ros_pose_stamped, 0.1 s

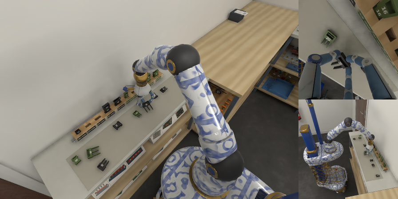R 552 -124 46, -2 -1 -100, 31 -95 0, 31, tips 0 -31 146, 2 1 143, -31 19 147. Base. Camera 101 283 793, 45 -45 -77, -73 -69 -2
pose: {position: {x: 0.5518, y: -0.1238, z: 0.0462}, orientation: {x: 0.988, y: 0.157, z: -0.008, w: 0.002}}
gripper: {position: 0.0308}
thumb: {thumb_x: 0.0000, thumb_y: -0.0311, thumb_z: 0.1464}
index: {index_x: 0.0021, index_y: 0.0011, index_z: 0.1428}
middle: {middle_x: -0.0312, middle_y: 0.0194, middle_z: 0.1470}
base: {forward: 0.0000, left: 0.0000, turn_left: 0.000}

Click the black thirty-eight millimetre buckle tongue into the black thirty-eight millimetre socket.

pose: {position: {x: 0.5670, y: -0.1044, z: 0.0722}, orientation: {x: 0.976, y: 0.176, z: 0.120, w: 0.048}}
gripper: {position: 0.0157}
thumb: {thumb_x: 0.0000, thumb_y: -0.0252, thumb_z: 0.1449}
index: {index_x: 0.0019, index_y: 0.0019, index_z: 0.1433}
middle: {middle_x: -0.0254, middle_y: 0.0122, middle_z: 0.1451}
